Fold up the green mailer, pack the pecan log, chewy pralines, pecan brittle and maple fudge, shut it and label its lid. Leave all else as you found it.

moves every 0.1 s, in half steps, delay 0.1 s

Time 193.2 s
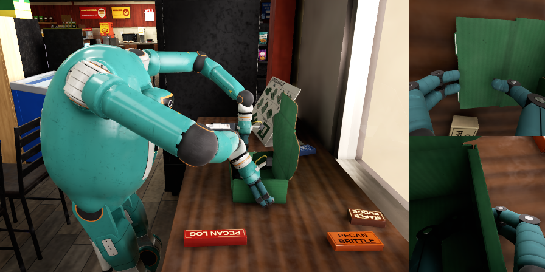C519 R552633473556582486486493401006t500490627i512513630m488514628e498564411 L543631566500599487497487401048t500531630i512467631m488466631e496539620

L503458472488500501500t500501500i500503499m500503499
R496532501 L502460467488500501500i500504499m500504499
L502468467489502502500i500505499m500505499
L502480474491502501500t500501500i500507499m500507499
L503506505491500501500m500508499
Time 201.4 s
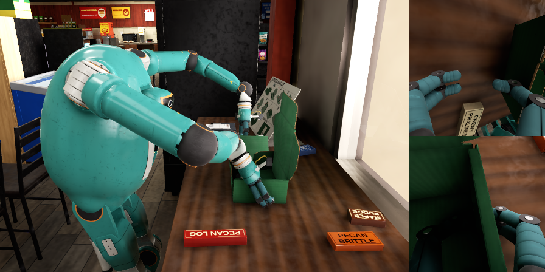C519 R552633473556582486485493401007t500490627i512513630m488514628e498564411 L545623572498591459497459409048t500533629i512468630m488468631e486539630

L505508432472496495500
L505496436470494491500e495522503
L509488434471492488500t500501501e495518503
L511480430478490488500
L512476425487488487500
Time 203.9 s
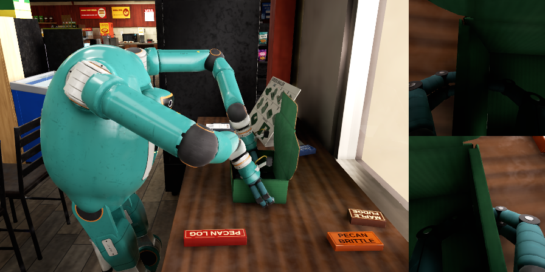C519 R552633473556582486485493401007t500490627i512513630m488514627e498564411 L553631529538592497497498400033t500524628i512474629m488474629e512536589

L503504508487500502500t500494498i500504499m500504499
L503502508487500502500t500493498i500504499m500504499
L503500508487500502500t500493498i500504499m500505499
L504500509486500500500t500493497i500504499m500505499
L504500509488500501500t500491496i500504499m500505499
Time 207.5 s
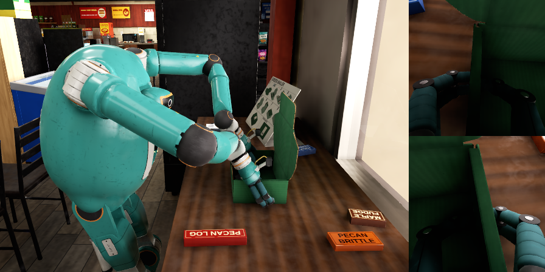C519 R552633472557581486485493401006t500490627i512513630m488514627e498564412 L554631531560580498497500400005t500509628i512487630m488487629e510541593

hold
L507532500i500504499m500504499
hold
Lt500499499
R496532501 Li500504499
hold
R496530501t500504499i500496498m500495502
R496528501501500523500t500509495i500491495m500490499
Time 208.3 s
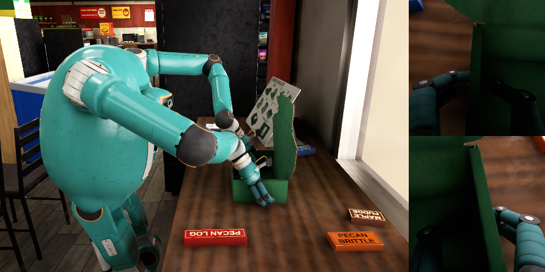C519 R552633472557581486485493401006t500490627i512513630m488514627e498564412 L554631531560580497496499400006t500509628i512486630m488486629e510541593

R496526501501502538500t500515490i500485491m500485496
R496524501502502542500t500517489i500484490m500484494
R497520499502502542500t500514492i500487493m500487495
R497512499502500528500t500505497i500495498m500495498
R497506499502500513500t500499501i500500501m500500499
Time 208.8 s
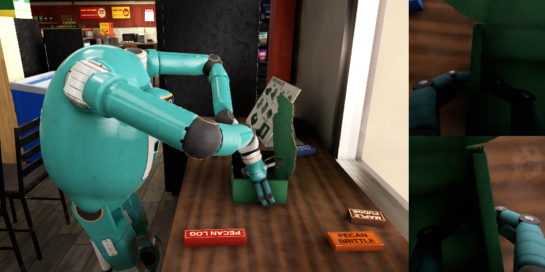C519 R551634473534593487487490401005t500491626i512512629m488514629e501561414 L555631531560580497496499400006t500509628i512486630m488486629e510541593

R498498501t500498501i500502501m500501499
R501490502t500499500i500500501m500500498
R504484502t500498500i500501500m500501499
R504484502t500494500i500505499m500505499
R504492502t500489501i500510499m500510500
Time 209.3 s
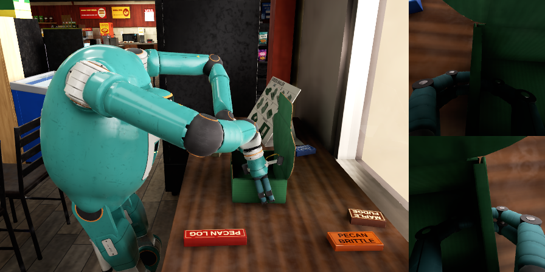C519 R551631472531594487488490401010t500488627i512515631m488516628e501559414 L555631531560580497496499400006t500509628i512486630m488486629e510541594

Rt500490502i500511499m500512501
Rt500493502i500506501m500507502 L505534504
Ri500501501m500500502
Rt500498501
Rm500497501
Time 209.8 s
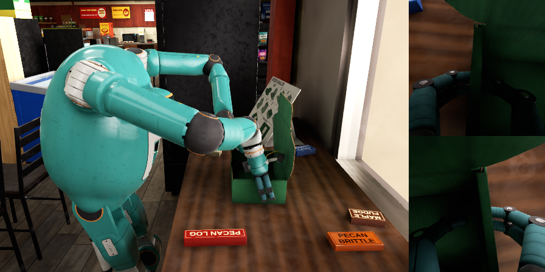C519 R551630473532594487488490401031t500477629i512524631m488526630e501558414 L555631531560580497496499400006t500509628i512486630m488486630e510541594

hold
R504508499
hold
R504506499
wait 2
R487484502505496497500t500497500i500503500m500503500 L505518504501500502500t500499500i500502500m500502500
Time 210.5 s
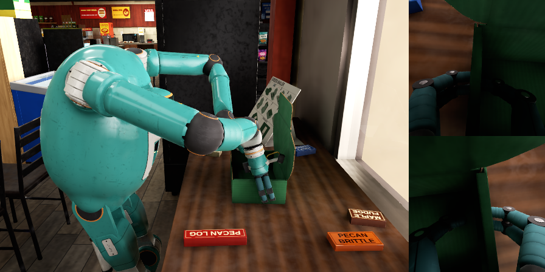C519 R551630473531594487488490401030t500476630i512523631m488523631e501558414 L555631531560580497496499400006t500509628i512486630m488486629e510541594

R471462503512490492500t500495500i500504500m500504500 L504504507502500513500t500499500i500501500m500501500
R472446502512488492500i500504500m500504500 L505496504502500513500t500501500i500498500m500499500
R477440501511490495500i500503500 L502490503502500513500i500499500
R481434501507496500500 L496474501501500512500t500502500i500498500m500498500
R482430495503500505500 L493456500500500507500t500503500i500497500m500497500
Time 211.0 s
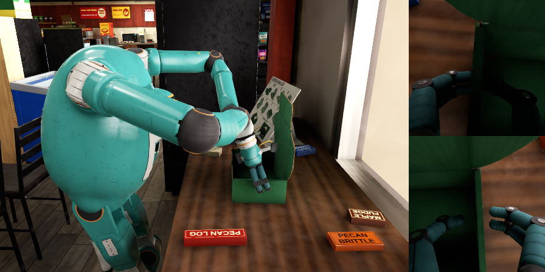C519 R546619473537593497495499400039t500471630i512527631m488527631e498553405 L555630532549587498496500400008t500511628i512485630m488485630e511537593

R478428474501500512500 L483444500501500509500t500514500i500489500m500488500
R474440457500500514500 L471442503502500513500t500518502i500488500m500487500
R482466466 L463438506501500516500t500514502m500491500e489444512
R492492488501500504500 L465436512502500518500e485442517
L471438532501500519500e476448533
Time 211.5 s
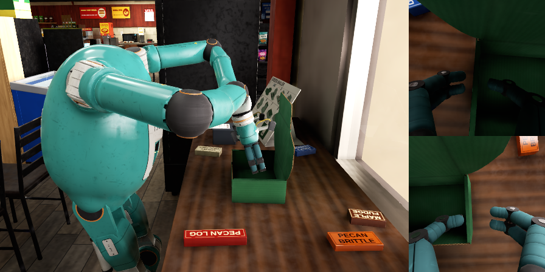C519 R540602466532595498495500400040t500471630i512528631m488528631e494542397 L549614532541591499496500400036t500527630i512474630m488473630e509524596

R501506502 L478442546501500519500t500501499
L487466535502500513500
L495490511
hold
hold
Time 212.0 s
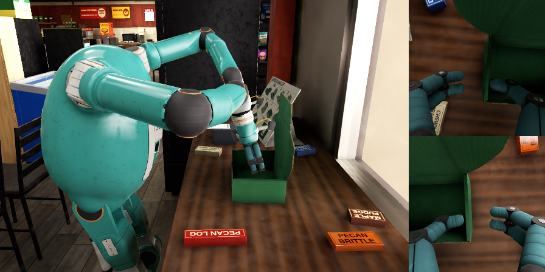C519 R540602467531595498495500400040t500471630i512528631m488528631e494542397 L544602540530595500495501400039t500529629i512472630m488473630e503514604

hold
hold
R498502501 L498504501
R498500501 L497506502
hold
R500500500
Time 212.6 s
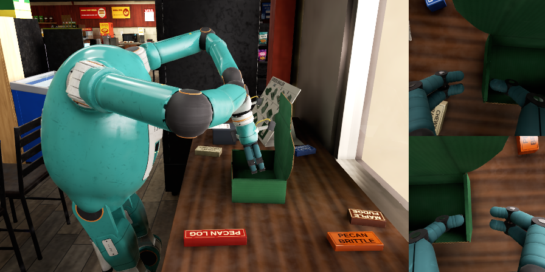C519 R540602467531595498495500400040t500471630i512528631m488528631e494542397 L544602540530595500496501400039t500529629i512472630m488473630e503514604

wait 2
Lt500501501i500499501m500499501
Lt500507508i500492508m500492508
Lt500521516i500477516m500477516
Lt500535515i500466515m500465515
Lt500534509i500464508m500464508
Lt500523501
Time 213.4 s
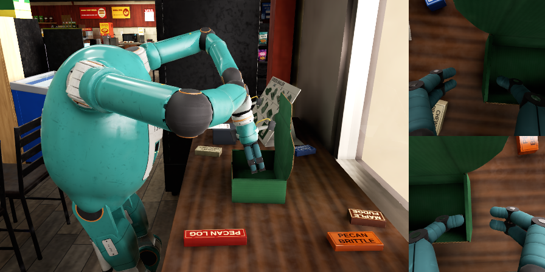C519 R540602467531595498495500400040t500471630i512528631m488528631e494542397 L544602540530596500496501400082t500549644i512451645m488450646e503514604

Lt500513499i500488499m500488499
hold
hold
Rt500499501i500501501m500501501
Rt500493507i500507507m500508507
Rt500480515i500523515m500523515
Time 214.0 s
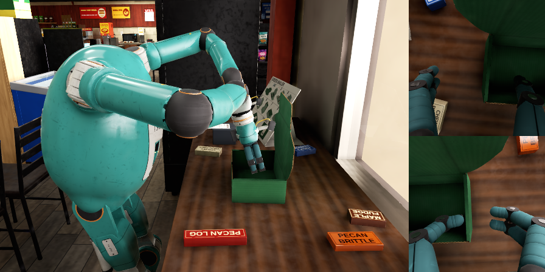C519 R540602466531595498495500400041t500470630i512529631m488528631e494542397 L544602540530596500496501400126t500575646i512426647m488426647e503514604

Rt500466516i500534515m500534515
Rt500462508i500536508m500536508
Rt500476502
Rt500487498i500512499m500512499
hold
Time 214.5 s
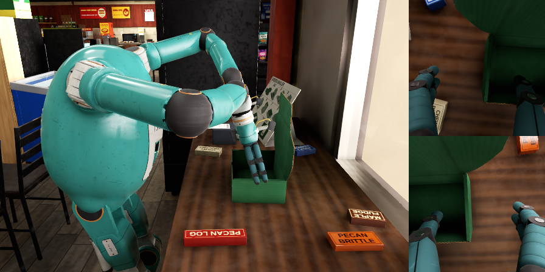C519 R540602467531595498495500400126t500428646i512572647m488572647e494542397 L544602540530596500496501400126t500575646i512426647m488426647e503514604

hold
R491462508
R481424515
R479406519
R479410519e507448510
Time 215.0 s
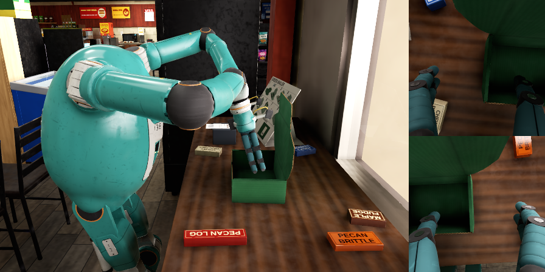C519 R538591468531595498495500400126t500425645i512574646m488574646e495538398 L544602540530596500496501400126t500575646i512426647m488426647e503514604

R479410519e506446513
R479410519
R479410519501500502500
R481416518
R489446512
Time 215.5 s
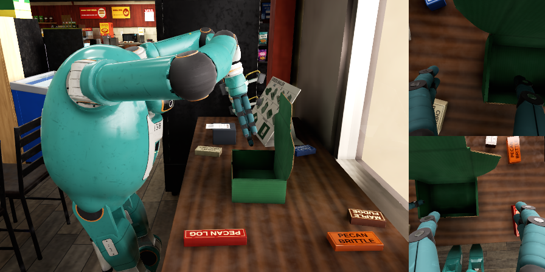C519 R532567473531595498495500400126t500425645i512574646m488574646e497525401 L544602540529596500496501400126t500575646i512426647m488426647e503514604

R496482505
hold
hold
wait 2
R502500499
hold
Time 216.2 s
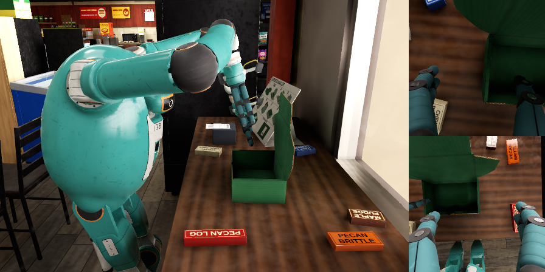C519 R531562474530595498495500400126t500425645i512574646m488574646e497521403 L544602540530596500496501400126t500575646i512426647m488426647e503514604

R502498499
hold
hold
hold
B501498502
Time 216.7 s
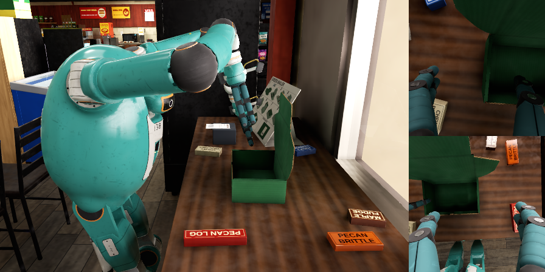C519 R531562474530595498495500400126t500425645i512574646m488574646e497521403 L544602540530596500496501400126t500575646i512426647m488426647e503514604

B503493509
B506486519
B509479528
B511473535
B513469539
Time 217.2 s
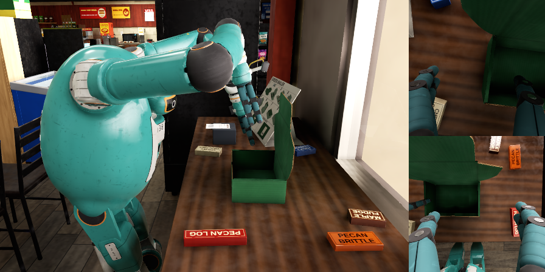C519 R536562474530595500502499400126t500425645i512574646m488574646e505521401 L544602540530596502502501400126t500575646i512426647m488426647e501514602

B514468541
B514468541
B512471538
B510475533
B508481525
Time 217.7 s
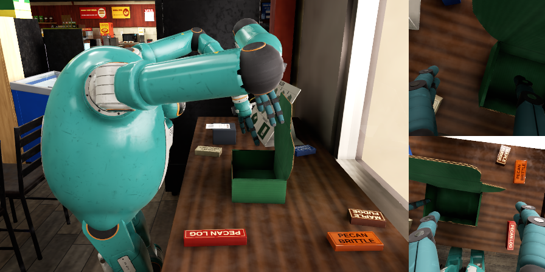C519 R547562474530595505516500401126t500425645i512574646m488574646e527521397 L546602541529596506517501401126t500575646i512426647m488426647e493514595

B505489515
hold
R498500504
hold
hold
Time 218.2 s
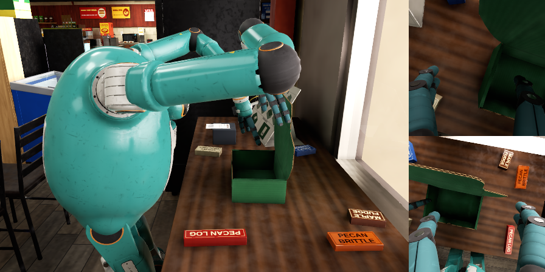C519 R550562475530595506520500402126t500425645i512574646m488574646e535521397 L546602541529596507520501402126t500575646i512426647m488426647e491514593

hold
hold
hold
R501500494 L495500503t500499500i500501500m500501500
R509500456 L473502521499508503500t500491500i500509500m500510500
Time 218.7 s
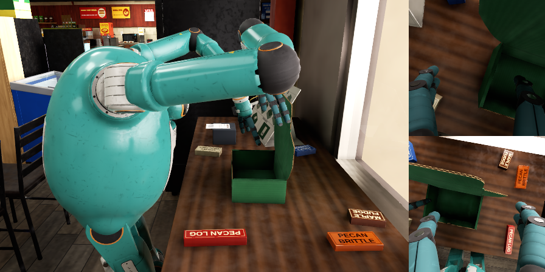C519 R550562474530595506520500402126t500425645i512574646m488574646e534521397 L546602541529596507520501402126t500575646i512426647m488426647e491514593

R518500416 L447504540502514506500t500488500i500512500m500512500
R520500397 L433500547502516506500t500490500i500511500m500511500
R520500397 L431498549500518507500t500492499i500511499m500511499
R523500398 L433500550500518507500t500494500i500511500m500511500
R520500404 L433502550500518507500t500494500i500510500m500511500
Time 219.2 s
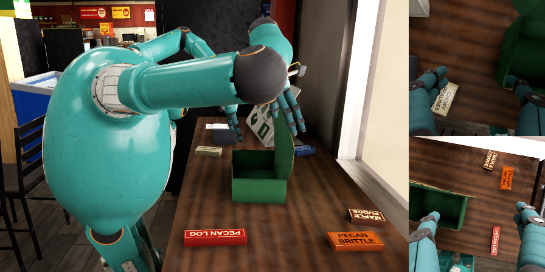C519 R555562451530595506520500402126t500425645i512574646m488574646e524521378 L531602552525597504507502400101t500561646i512443647m488442647e479513603

R512500439 L435502551500518507500t500494500i500505500m500505500e428490536
L436502552500518507500t500493499i500503500m500504500
L438506554500518507500t500498500i500503500
L440510557500518507500t500489501i500513500m500513500
R500500500 L448524552500518507500t500497500i500501500m500501500
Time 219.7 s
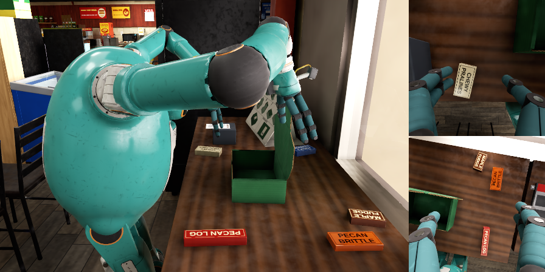C519 R557562441530595506520500402126t500425645i512574646m488574646e515521368 L513603566519598500490502401085t500553646i512451647m488451647e458512614

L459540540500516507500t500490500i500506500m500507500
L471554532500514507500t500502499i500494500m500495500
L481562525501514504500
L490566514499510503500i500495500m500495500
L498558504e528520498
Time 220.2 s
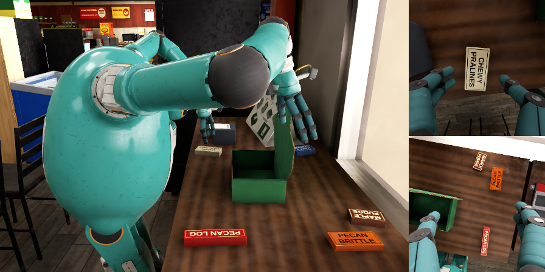C519 R557562441530595506520500402126t500425645i512574646m488574646e515521368 L504616575514599497476500403079t500549646i512452647m488453647e449516618

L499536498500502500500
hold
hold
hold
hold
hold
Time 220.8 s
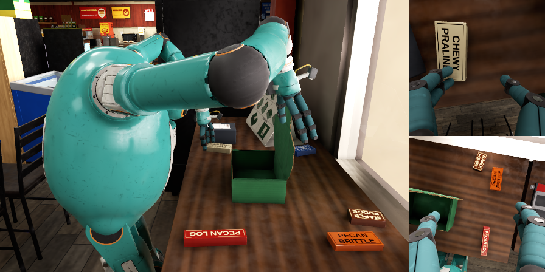C519 R557562441530595506520500402126t500425645i512574646m488574646e515521368 L504623575514599497474500403081t500550646i512451647m488452647e452519618

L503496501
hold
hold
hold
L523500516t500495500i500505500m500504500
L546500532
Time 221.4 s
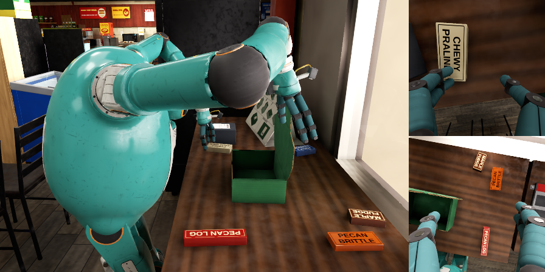C519 R557562441530595506520500402126t500425645i512574646m488574646e515521368 L504622575514599497474500403081t500550646i512451647m488452647e452519617

L557498541t500498500i500500499m500500499
L553498539500502500500t500490500i500506500m500506500
L533498524t500499500i500501500m500502500
Lt500494500i500508500m500508500
Lt500504500i500499500m500499500
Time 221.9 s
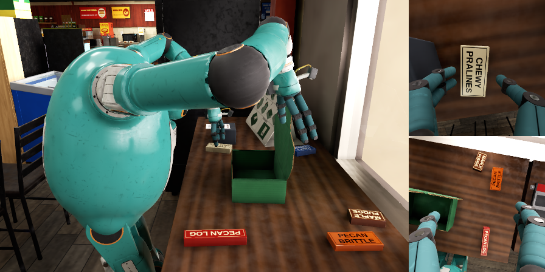C519 R557562441530595506520499402126t500425645i512574646m488574646e515521368 L516622584514599496473500404068t500542646i512457647m488457647e456519616

Lt500503500
hold
hold
L498502501
hold
